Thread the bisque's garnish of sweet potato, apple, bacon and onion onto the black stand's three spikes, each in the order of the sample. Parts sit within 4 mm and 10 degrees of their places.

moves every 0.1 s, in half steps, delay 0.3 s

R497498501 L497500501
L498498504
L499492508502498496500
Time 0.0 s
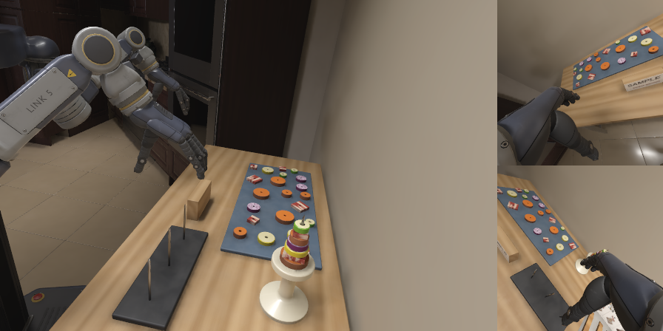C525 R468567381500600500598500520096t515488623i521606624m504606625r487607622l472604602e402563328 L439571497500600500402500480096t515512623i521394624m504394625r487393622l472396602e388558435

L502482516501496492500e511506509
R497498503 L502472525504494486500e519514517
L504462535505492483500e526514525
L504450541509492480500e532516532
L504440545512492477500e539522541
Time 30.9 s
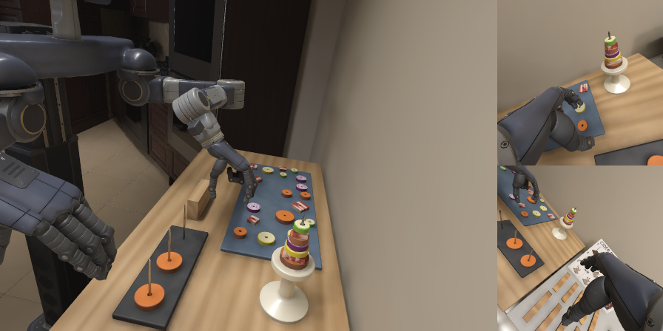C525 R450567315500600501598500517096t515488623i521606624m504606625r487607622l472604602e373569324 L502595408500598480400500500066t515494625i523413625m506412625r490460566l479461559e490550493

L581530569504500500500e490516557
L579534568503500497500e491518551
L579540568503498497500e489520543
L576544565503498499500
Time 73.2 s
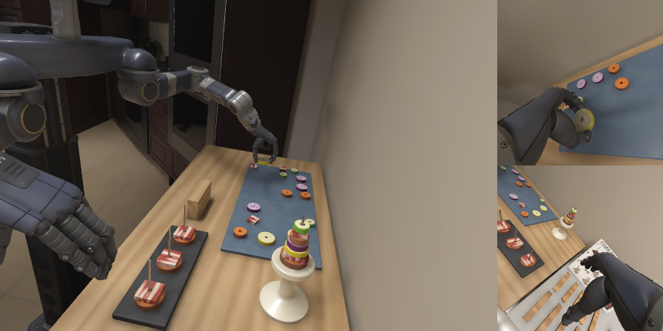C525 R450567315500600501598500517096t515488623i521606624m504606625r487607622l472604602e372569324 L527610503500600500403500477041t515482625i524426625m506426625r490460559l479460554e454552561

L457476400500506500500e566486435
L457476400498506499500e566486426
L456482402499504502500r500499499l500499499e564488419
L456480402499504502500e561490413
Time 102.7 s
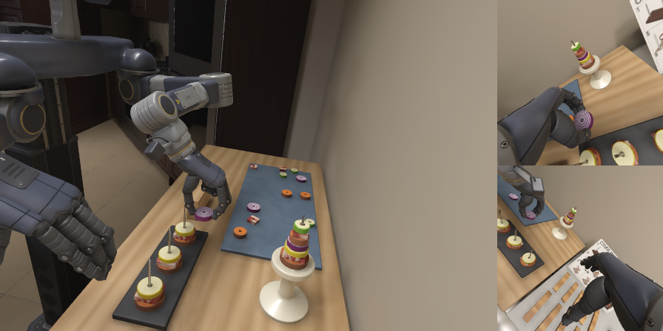C525 R450567315500600501598500517096t515488623i521606624m504606625r487607622l472604602e373569324 L485594384500600500400500500034t515479624i523430625m506430625r490458556l478458551e480542460

L446506430
L461510450
L477516472
L489510491
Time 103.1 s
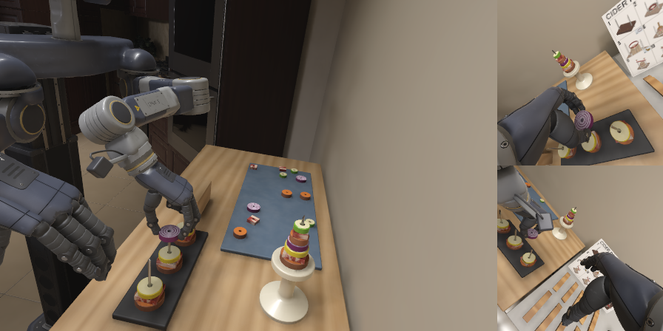C525 R450567315500600501598500517096t515488623i521606624m504606625r487607622l472604602e373569324 L469595363500600500400500500034t515479624i523430625m506430625r490458556l478458551e461544437

hold
hold
hold
L499498502
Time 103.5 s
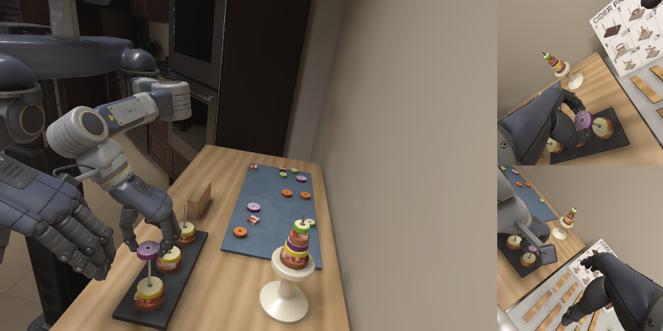C525 R450567315500600501598500517096t515488623i521606624m504606625r487607622l472604602e373569324 L464597357500600500400500500034t515479624i523430625m506430625r490458556l478458551e456546434

hold
L498502504
L500508504t502491499r500499500
L501514503
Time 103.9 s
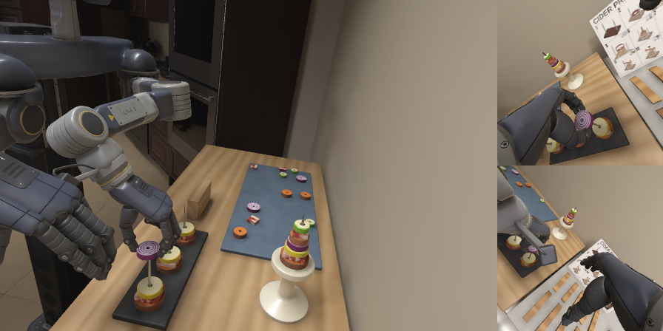C525 R450567315500600501598500517096t515488623i521606624m504606625r487607622l472604602e373569324 L464597357500600500400500500034t515479624i523430625m506430625r490458556l478458551e456546434

L501522503
L498528504
L498532504
L498538504
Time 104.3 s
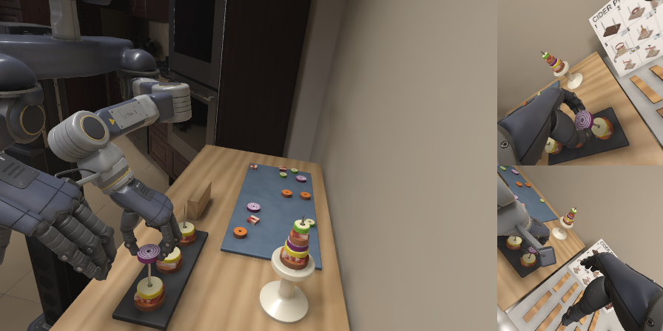C525 R450567315500600501598500517096t515488623i521606624m504606625r487607622l472604602e373569324 L465601357500600500400500500034t516479625i523430625m506430625r490457556l478458551e457548434

L498546504t500492498
L499548502e494518495
L499548502
L498538504
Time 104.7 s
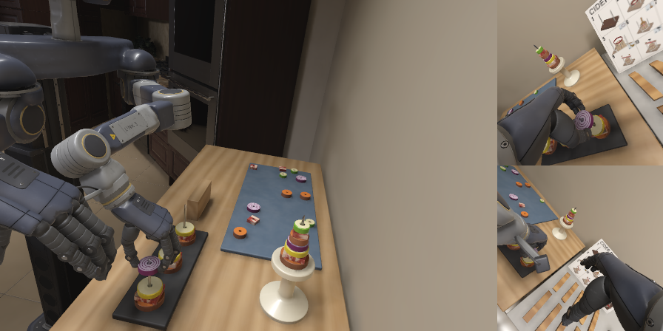C525 R450567315500600501598500517096t515488623i521606624m504606625r487607622l472604602e373569324 L465608357500600500400500500034t516479625i523430625m506430625r490457556l478458551e457551434

L498522504
L498508504
L498502504
hold
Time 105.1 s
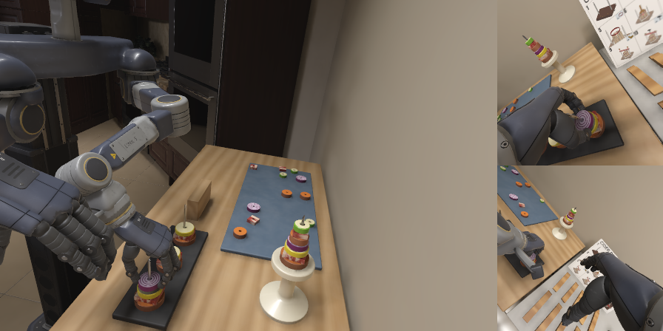C525 R450567315500600501598500517096t515488623i521606624m504606625r487607622l472604602e373569324 L465617357500600500400500500034t516479624i523430625m506430625r490457556l478458551e456555433

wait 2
Lt499492499i500504500
hold
L499498506
hold
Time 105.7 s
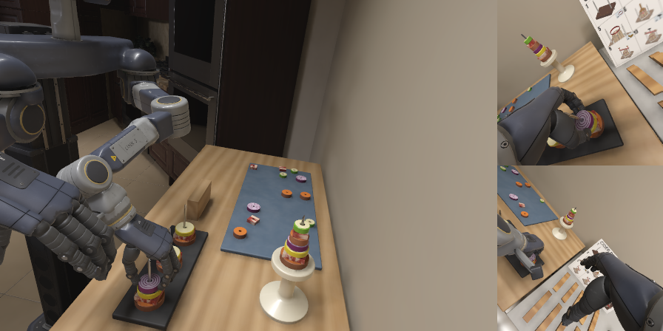C525 R450567315500600501598500517096t515488623i521606624m504606625r487607622l472604602e373569324 L465618357500600500400500500034t516479624i523430625m506430625r490457556l478458551e456556433

L498498504
hold
Lt500493499i500503499m500503499
Lt500498500i500501500m500501500
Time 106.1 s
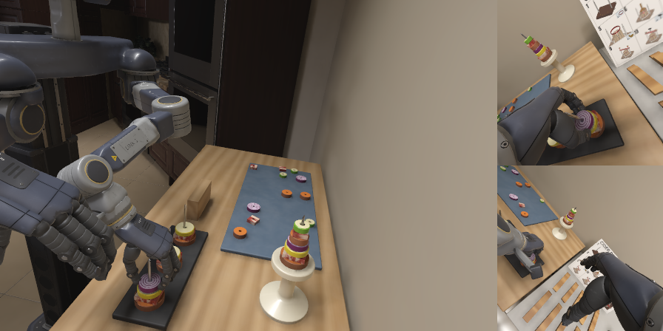C525 R450567315500600501598500517096t515488623i521606624m504606625r487607622l472604602e373569324 L465618357500600499400500500034t515479624i524430626m506430625r490457556l478458551e457556433

L498500504t500501500i500499500m500499500
Lt500502500i500498500m500498500
L498496504t500503500i500497500m500497500
L499484502t500504500i500496500m500496500
L499468502t500506500i500492500m500493500r500502504l500502504
L498446504t500503500r500501504l500501503
L498428504r500502507l501502506
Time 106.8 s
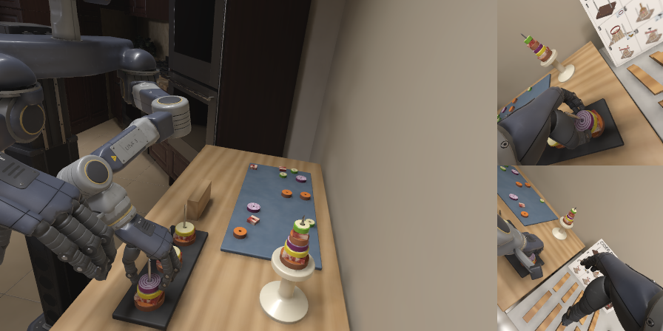C525 R450567315500600501598500517096t515488623i521606624m504606625r487607622l472604602e373569324 L465618357500600500400500500039t515482624i524428626m507427626r490457556l478458551e457556433

L502412510
L509408519r500500503l500500503e510450511
L529432548r500500502l500500502e539454535
L548464578r500500502l500500502
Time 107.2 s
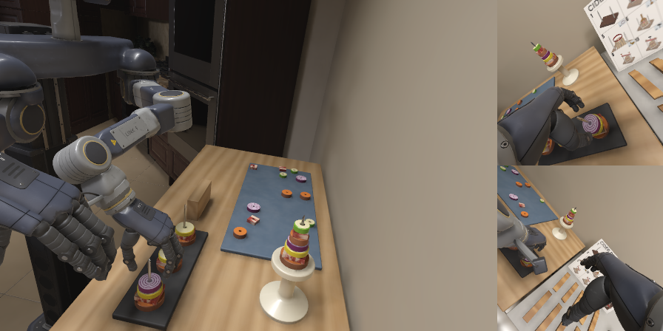C525 R450567315500600501598500517096t515488623i521606624m504606625r487607622l472604602e373569324 L465608357500600499400500500051t515486624i524420626m507421626r490459560l478460554e457551434

L559486594
L559496594r500500502e569492581
L557500593e559492583
L557498593e551492586
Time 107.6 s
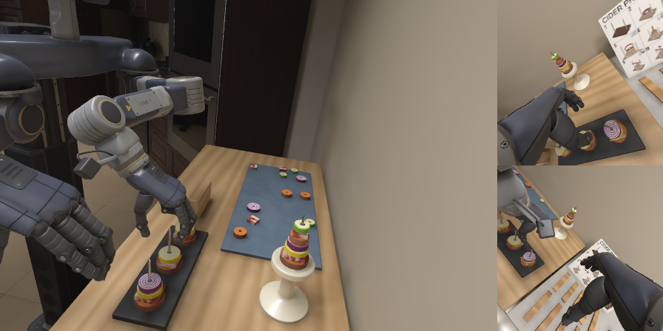C525 R449567315500600501598500517096t515488623i521606624m504606625r487607622l472604602e373569324 L471593366500600499400500500051t515486624i524420626m507420626r490459564l478460558e467543442

L557498593e544492592
L559498594
L559500594
L559502594e523500596
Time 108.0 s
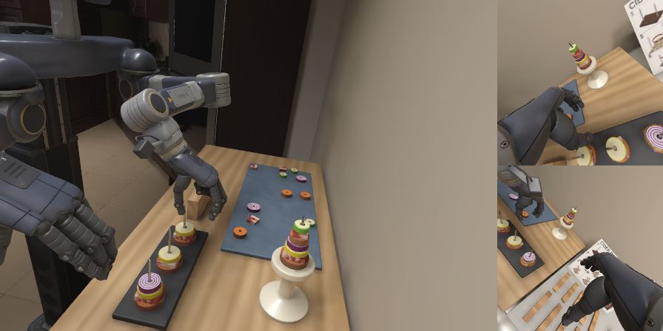C525 R450567315500600501598500517096t515488623i521606624m504606625r487607622l472604602e373569324 L484593386500600499400500500051t515486624i524420626m507420626r490459566l478460559e481541462

L559504594e514496596
L559504594e508500600
L557504593e502506595
L557506593e494504596
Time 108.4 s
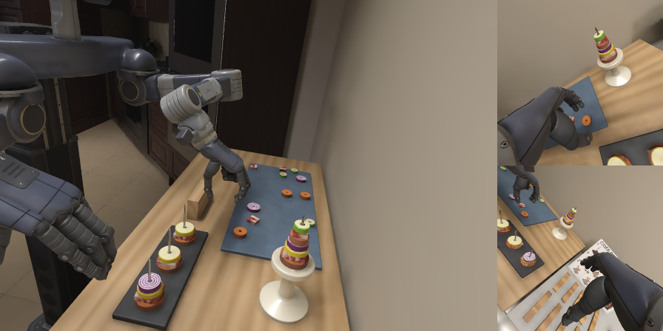C525 R450567315500600501598500517096t515488623i521606624m504606625r487607622l472604602e373569324 L497593406500600499400500500051t515486624i524420626m507420626r490459566l478460559e488540483

L559508594
L559510594
L557510593e478512584
L557510593501500498500e474506574
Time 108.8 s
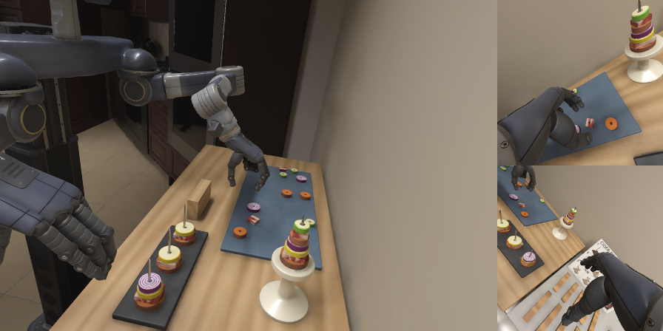C525 R450567315500600501598500517096t515488623i521606624m504606625r487607622l472604602e373569324 L511594426500600499400500500051t515486624i524420626m507420626r490459566l478460559e489540505

L557512593e471508570
L557516593e470518568
L557516593e469518559
L559516594e472520549
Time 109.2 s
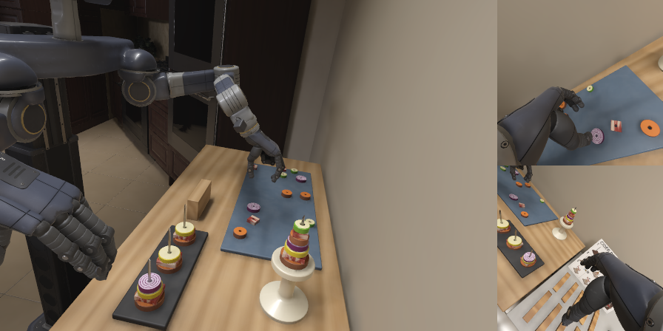C525 R450567315500600501598500517096t515488623i521606624m504606625r487607622l472604602e373569324 L524597445500600500400500500051t515486624i524420626m507420626r490459566l478460559e484543524

L558518591e472518544
L558518591e476520535
L556520591e478520530
L556520591e480520526
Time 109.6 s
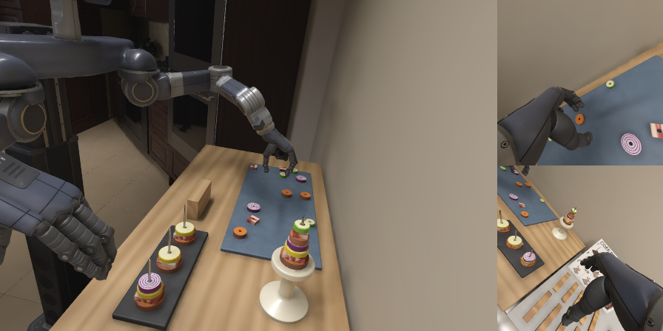C525 R450567315500600501598500517096t515488623i521606624m504606625r487607622l472604602e373569324 L537601465500600500400500500051t515486624i524420626m507420626r490459566l478460559e477546538

L555522592e485524519
L555522592e491522511
L556524591e498522505
L555526588
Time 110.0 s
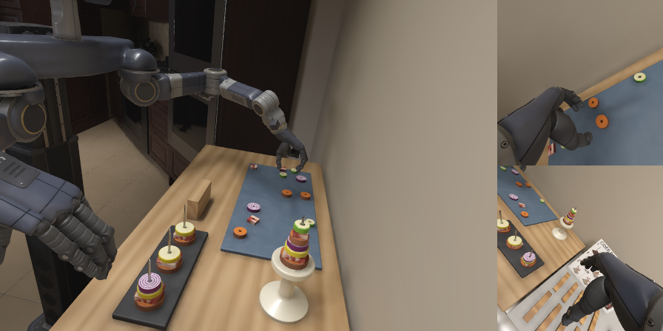C525 R450567315500600501598500517096t515488623i521606624m504606625r487607622l472604602e373569324 L550605485500600500400500500051t515486624i524420626m507420626r490459566l478460559e472550546

L549532577
L540540564
L523540541
L511532520
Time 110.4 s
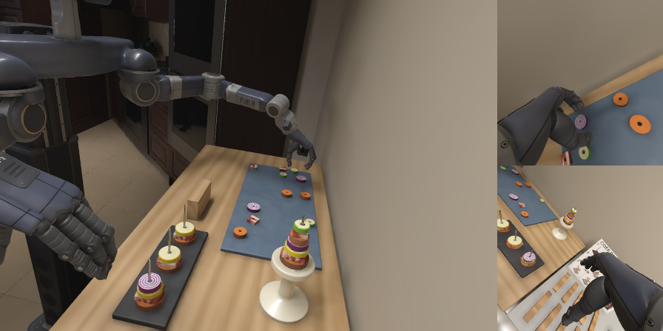C525 R450567315500600501598500517096t515488623i521606624m504606625r487607622l472604602e373569324 L563611504500600499400500500051t515486624i524420626m507420626r490459566l478460559e470556548

L502518505
hold
L497498501
hold
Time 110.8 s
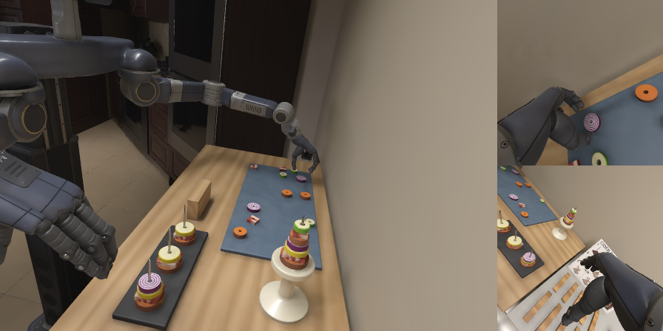C525 R450567315500600501598500517096t515488623i521606624m504606625r487607622l472604602e373569324 L569620514500600499400500500051t515486624i524420626m507420626r490459566l478460559e471563546

L499502502t500496500i500505500m500505500
L498520499502500501500t500495500e505502494
L497540497t500495500i500505500m500506500e507514490
L499542497t500496500i500506500m500506500e504518491
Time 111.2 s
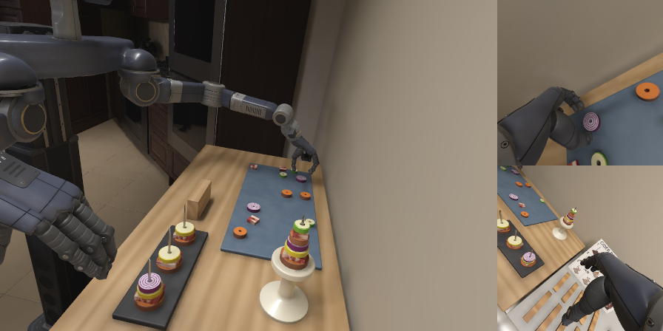C525 R450567315500600501598500517096t515488623i521606624m504606625r487607622l472604602e373569324 L569620514500600500400500500051t515486624i524420626m507420626r490459566l478460559e471563546

L498532499t500496500i500506500m500506500
L498516499t500496500i500506500m500506500
Lt500498499i499501499m500501499
Lt501493499i499502499m500502499r500500498l501500499
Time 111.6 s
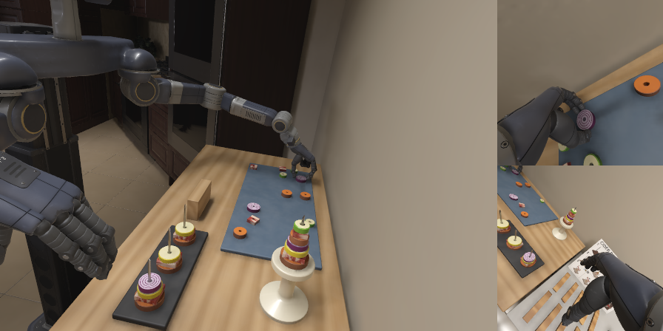C525 R450567315500600501598500517096t515488623i521606624m504606625r487607622l472604602e373569324 L569628513500600500400500500038t515481625i524427626m507428626r490459566l478460559e471565545

L497498501t501490498i499503499m500503498r500500497l501500497
L497484501
L497466501i500504500m500505499r500500497
L492448494t500492499i500505499r500500497l500500498
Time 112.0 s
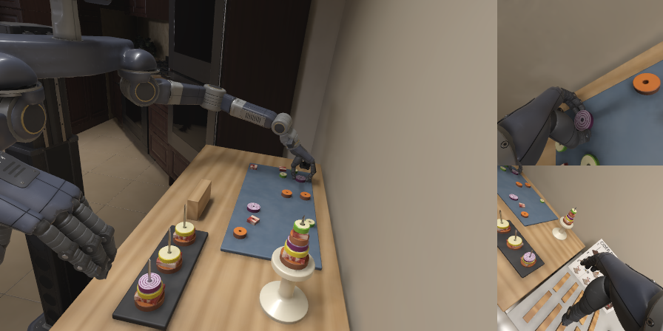C525 R450567315500600501598500517096t515488623i521606624m504606625r487607622l472604602e373569324 L569629513500600500400500500035t515480624i524429625m507429625r490459565l479460558e471566545

L484436482l500500498
L466436459r500500497l500499498e496462509
L449444438e496458509
L440456423i499503500r500500497l500499498e498462505
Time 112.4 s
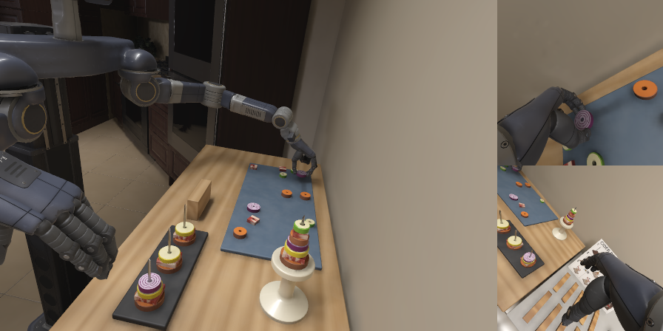C525 R450567315500600501598500517096t515488623i521606624m504606625r487607622l472604602e373569324 L568621512500600500400500500034t515479624i524430625m507430625r490459562l479460555e471563546

L436466417e500472500
L436470417e504476495
L436474417r499499498l500499498e509478489
L436472417e518478480
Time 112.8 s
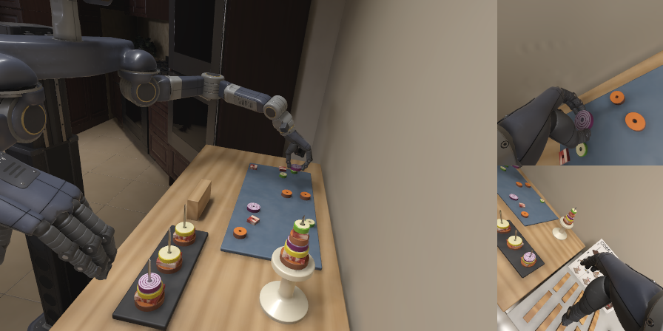C525 R450567315500600501598500517096t515488623i521606624m504606625r487607622l472604602e373569324 L558610498500600501400500500034t515479624i524430625m507430625r490460559l479459553e469555548

L435474414e523480473
L435476414r500498499e525478469
L433480415e528482462
L433478415e531482455
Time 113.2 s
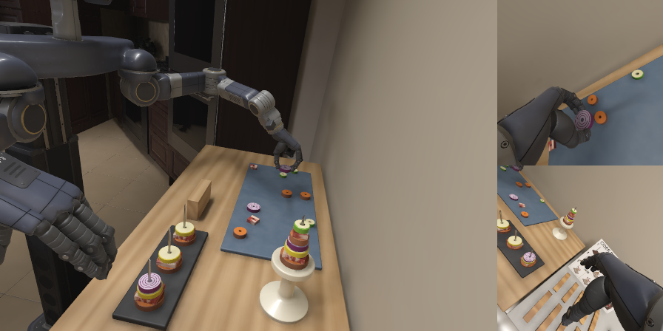C525 R450566315500600500598500517096t515488623i521606624m504606625r487607622l472604602e373569324 L542603478500600501400500500034t515479624i524430626m507430625r490459556l478458551e472548545

L434480416e533480445
L434482416e534482439
L433484415e535488430
L433486413e534490428
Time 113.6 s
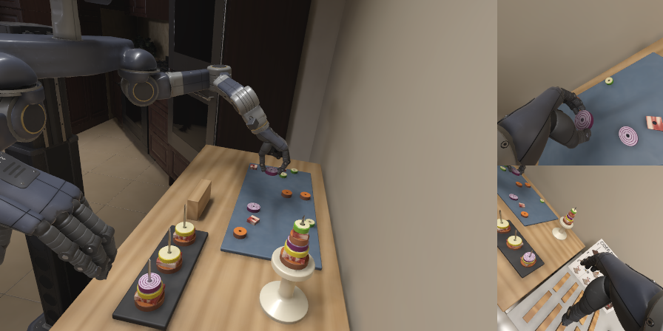C525 R450567315500600501598500517096t515488623i521606624m504606625r487607622l472604602e373569324 L529599461500600501400500500034t515479624i524430626m507430625r490457556l478458551e477545538

L434488416e531490420
L433490415e527490409
L433490415e523494405
L434492416e516494404
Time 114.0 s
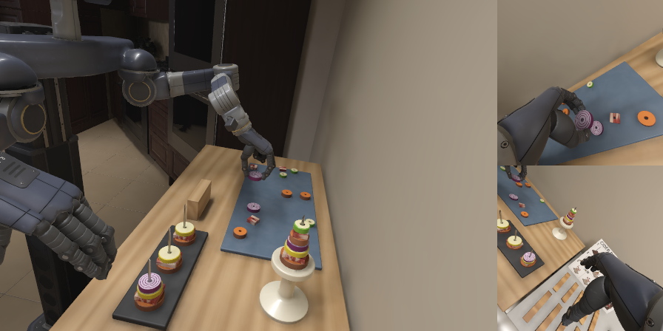C525 R450567315500600501598500517096t515488623i521606624m504606625r487607622l472604602e373569324 L515596443500600501400500500034t515479624i524430626m507430625r490457556l478458551e484542524

L434494416e510496399
L433496415e503500396
L433498415e494502395
L434498416e487504396
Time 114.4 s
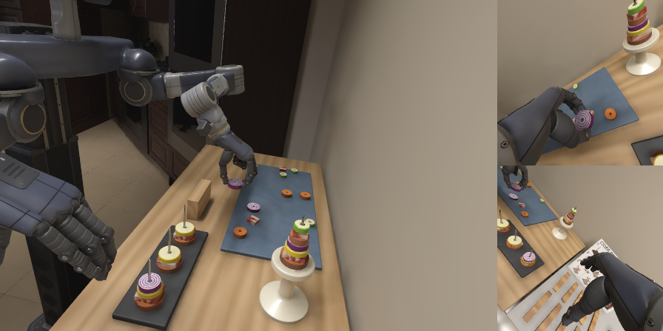C525 R450567315500600501598500517096t515488623i521606624m504606625r487607622l472604602e373569324 L501595424500600501400500500034t515479624i524430626m507430625r490457556l478458551e489540504

L434500416e479502399
L432500417e472508400
L434500418e464508403
L440502423497500501500e460508412
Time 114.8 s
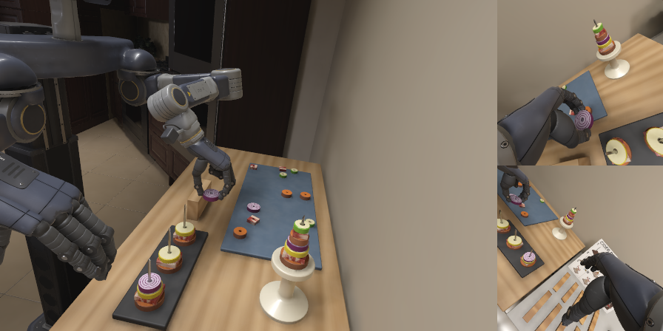C525 R450567315500600501598500517096t515488623i521606624m504606625r487607622l472604602e373569324 L486594405500600501400500500034t515479624i524430626m507430625r490457556l478458551e487540481

L446506434e461508426
L461512454498500499500
L476516474
L489512491
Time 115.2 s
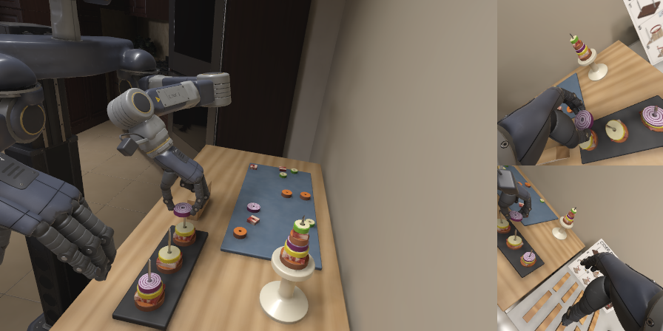C525 R450567315500600501598500517096t515488623i521606624m504606625r487607622l472604602e373569324 L472595387500600501400500500034t515479624i524430626m507430625r490457556l478458551e480541460

hold
hold
hold
L499504502
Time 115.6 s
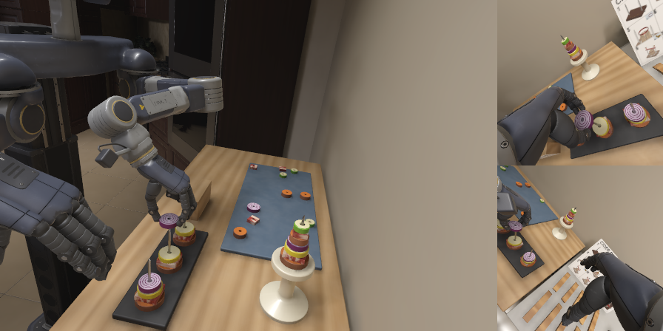C525 R450567315500600501598500517096t515488623i521606624m504606625r487607622l472604602e373569324 L468598382500600500400500500034t515479624i524430626m507430625r490457556l478458551e475543452

L501510503
L501518503
L500526504
L498540504
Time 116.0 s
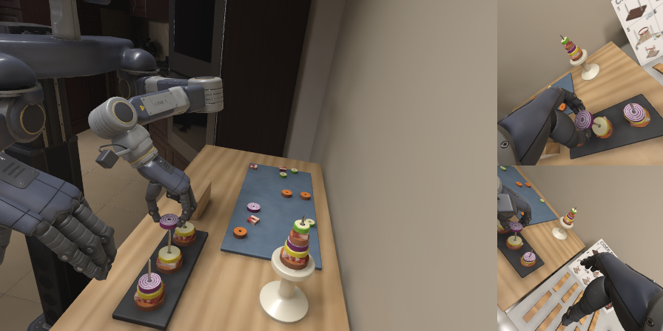C525 R450567315500600501598500517096t515488623i521606624m504606625r487607622l472604602e373569324 L468599382500600500400500500034t515479624i524430626m507430625r490457556l478458551e475543452

L499552502e500526496
L499564502e497526492
L498568504
L498548504
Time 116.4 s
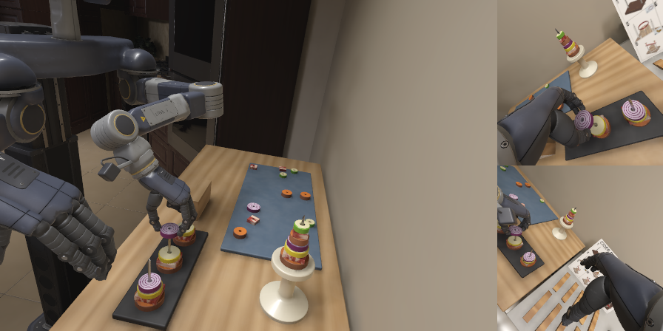C525 R450567315500600501598500517096t515488623i521606624m504606625r487607622l472604602e373569324 L468606382500600500400500500034t515479624i524430626m507430625r490457556l478458551e476547452

L498520504
L498504504
hold
hold
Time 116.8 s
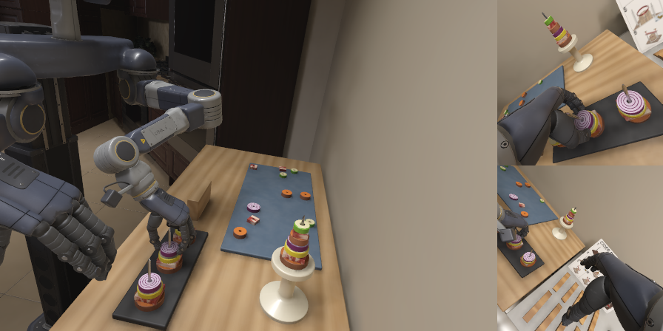C525 R450567315500600501598500517096t515488623i521606624m504606625r487607622l472604602e373569324 L468618382500600500400500500034t515479624i524430626m507430625r490457556l478458551e476553451

L499500502t499494499i500503499m499503499
Lt500498500i500501500m500501500
L498500504t500501500i500499500m500499500
L498496504t500502500i500497500m501498500
L498484504t500503500i500496500m500497500
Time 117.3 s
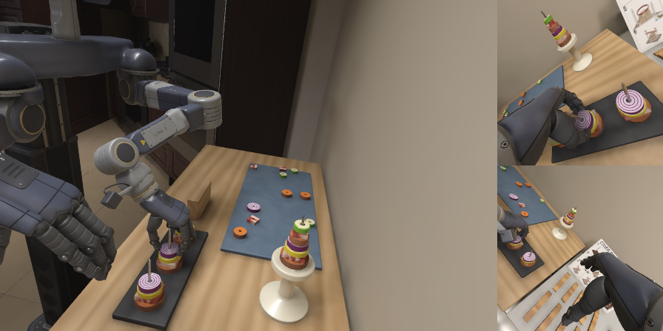C525 R450567315500600501598500517096t515488623i521606624m504606625r487607622l472604602e373569324 L468618382500600500400500500034t515479624i524430626m506430625r490457556l478458551e476554451

L499468502t500504500i500496500m500496500
L499450502t500506500i500493500m500492500r500502504l500502504
L498434504t500504500r500501504l500501503e499466502
L499416506t500502500r500502507l501502506e499452506
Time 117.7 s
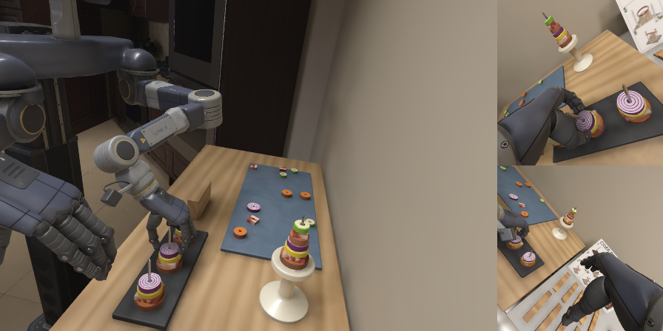C525 R450567315500600501598500517096t515488623i521606624m504606625r487607622l472604602e373569324 L468615382500600500400500500041t515483624i524426626m507427626r490457556l478458551e476552451

L507408514l500500503e502450514
L528430541r500500504l500500503e521462542
L547460571r500500502l500500502e537478569
L559484588r500500502e542488587
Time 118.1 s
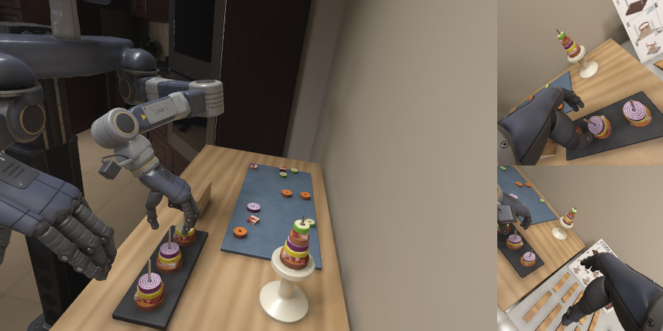C525 R450567315500600501598500517096t515488623i521606624m504606625r487607622l472604602e373569324 L469601382500600500400500500051t515487624i524420626m507420626r490459562l478460556e476546452

L563498589e538496591
L561506589r500500501l501500501e532502595
L558510587r500500501e525504596
L558516587e518506598
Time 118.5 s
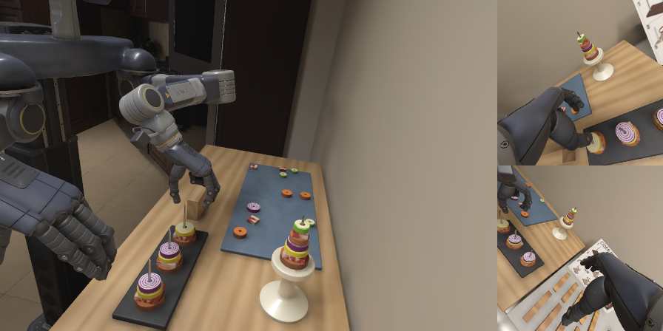C525 R450567315500600501598500517096t515488623i521606624m504606625r487607622l472604602e373569324 L480593397500600500400500500051t515487624i524420626m507420626r490459565l478460558e483540466

L560518586l500501501e511506599
L559524588e503512596
L558528585e497514591
L557532584e491514590
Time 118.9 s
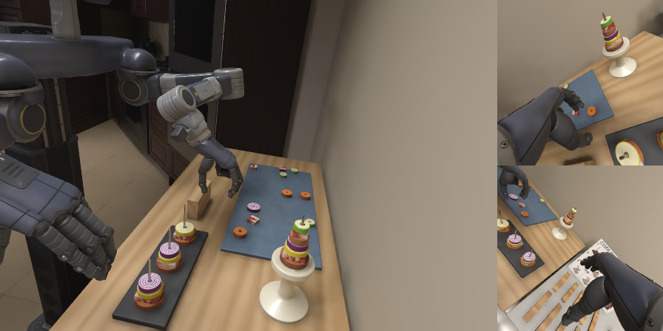C525 R450567315500600501598500517096t515488623i521606624m504606625r487607622l472604602e373569324 L493596415500600500400500500051t515487624i524420626m507420626r490460566l479460559e489540488

L557536584e485516588
L556542582
L553546578
L545552566
